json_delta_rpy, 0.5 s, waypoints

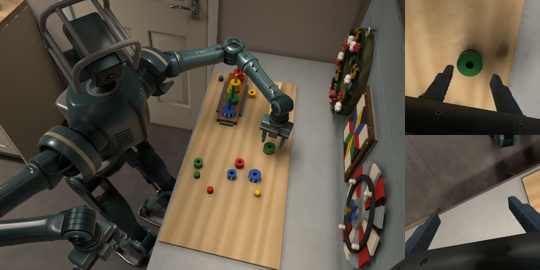R 291 -389 240, 0 0 -100, 0 100 0, 110. L 520 315 77, 0 1 -100, 100 4 0, 60. Base. Camera 660 -532 1121, -30 56 -78, 88 48 0

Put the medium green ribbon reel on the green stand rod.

{"left": {"position": {"x": -5.7, "y": 3.5, "z": -42.8}, "rotation": {"roll": 0.0, "pitch": -0.1, "yaw": 0.0}}}
